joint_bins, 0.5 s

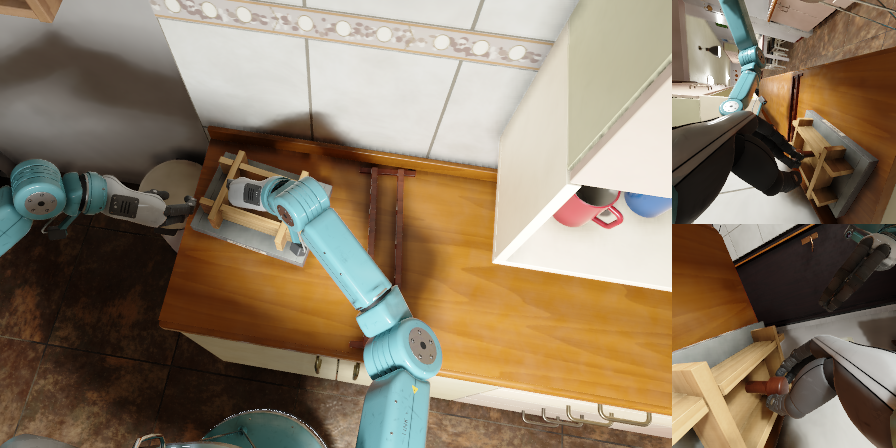R joints 67 10 -56 73 62 -58 -53, 607 34 103, 50 4 -86, -2 100 4, 27, tips 14 25 125, 21 66 125, 4 66 125. L joints 67 51 -53 103 98 -58 -76, 531 156 182, 58 -20 -79, 26 96 -6, 30, tips 14 -24 124, 21 -69 126, 4 -69 125. Torso joints 346. Base. Camera 202 -178 1044, 36 5 -93, 16 -99 1

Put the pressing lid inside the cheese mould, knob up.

128 128 128 128 128 128 128 111 128 122 128 128 135 128 128 134 128 128 128 128 128 128 128 128 80 128 128 128 128 128 128 128 128 128 128 128 128 128
